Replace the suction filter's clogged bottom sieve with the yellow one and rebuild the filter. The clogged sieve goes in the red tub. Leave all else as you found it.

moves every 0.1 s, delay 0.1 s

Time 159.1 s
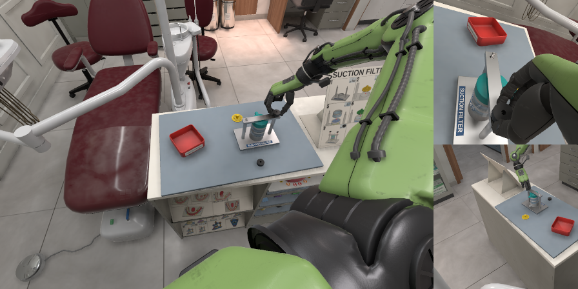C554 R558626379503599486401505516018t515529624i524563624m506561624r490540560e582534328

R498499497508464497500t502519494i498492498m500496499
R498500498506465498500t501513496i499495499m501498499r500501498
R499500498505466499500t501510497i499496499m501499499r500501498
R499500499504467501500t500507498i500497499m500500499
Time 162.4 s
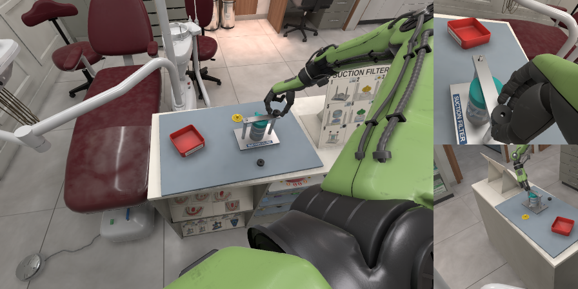C554 R558625379493597476410505544028t515525625i524568625m506568625r490541566e586536325

R499500499500499500500t500502499i500501500m500501500
R499500499500498500500t501514497i499497499m500496498r500500499
R499500500501498500500t503531490i498489496m499489495r500500497
R499499500502497499500t505544479i497480493m499480491
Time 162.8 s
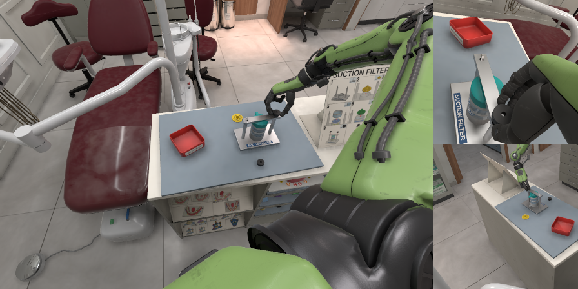C554 R558626379494597476409505542025t515526624i524566625m506566625r490541566e586536325

R498499500504489498500t506546475i498480492m499481490r500500497
R497499500507479497500i498479492m500479490r500500497
R497499499509471497500t504541478i498480492m500481491
R497499498509466497500t503536483i497484494m498484493r500500497
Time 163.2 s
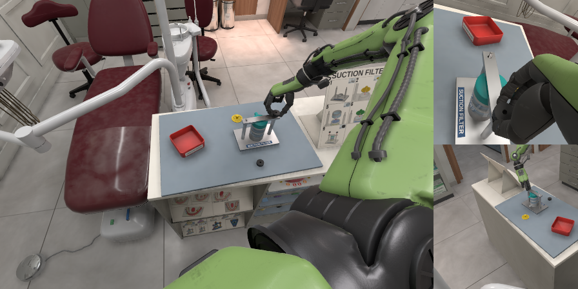C554 R558626379502599484402505522018t516530624i525563624m510564624r490541561e582535328

R497499498507465497500t502531487i496489496m495487494r500501497
R498499499505465498500t502523492i497493498m498490496
R499500499504465500500t501515495i498496499m500494498r500501497
R499500500504466501500t501511497i499498500m500496499r500501498
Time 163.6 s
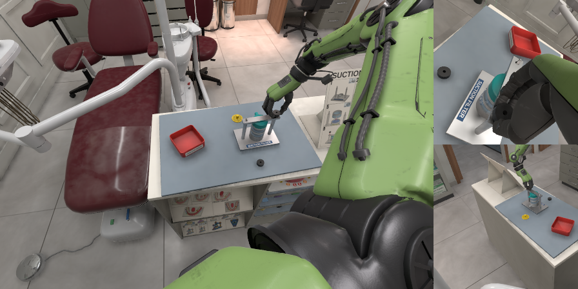C554 R558626378510599496403508477019t516530624i524563624m506564624r490541558e575534332

R500500499505470504500t499509498i499498500m500497499
R501500499506476506500t499511497i499496499m499495498r500501499
R501500500505486505500t499517495i499494498m499493497
Rt499519494i499492498m499492497
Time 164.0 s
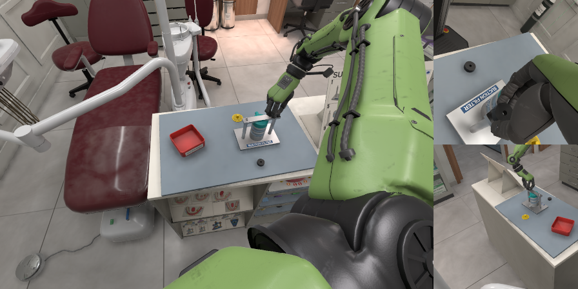C554 R558625378502600508423506436020t517529624i523565625m506564625r490543556e569536335

Rt499523492i499490497m500490496
R499500500500500499500t499525491i499488497m500488495
hold
Rt499519494i499491498m500491497
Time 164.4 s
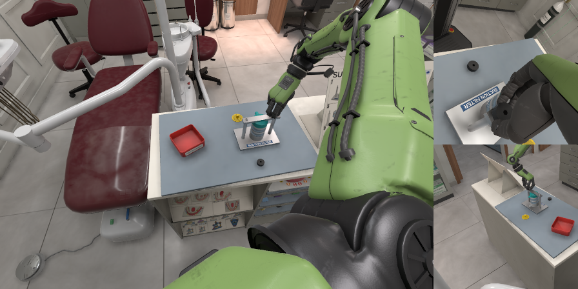C554 R558625378501600508424506435019t517530624i523564625m506564625r490543556e569536335

Rt500507498i499497499m500497499
R499499501500502499500t500499500i500501500m500501500
R498498501497512496500t500498500i500503500m500502500
R498496501494522494500t500497500i500504500m500503500
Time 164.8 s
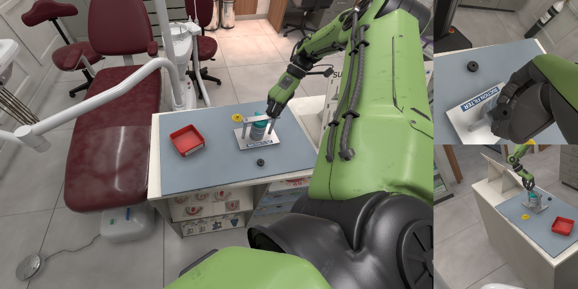C554 R558625378503600507422506437022t517528624i524565625m506565625r490543556e569535335

R499496501494529495500t500497500i500504500m500504500
R500498501496532498500t499495500i500505500m500505500r500498504
R500500500496532500500i500503500m500504500r500499505
R500500500495532502500t498497500r500500507
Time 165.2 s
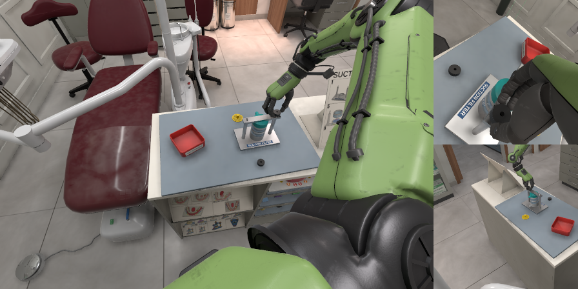C554 R558624379509600496403507476032t517524624i524571625m506570625r490542558e576533331

R501500501493534502500r500499506
R501500502491534503500m500501500r500499505
R501502502490532503500
R501504502491527503500
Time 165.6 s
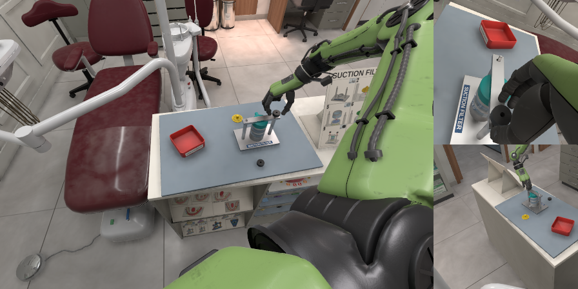C554 R558625379500598482404504526035t515522624i524571625m506572625r490541565e584535326

R500503501495515502500
R500501501498505501500
hold
hold
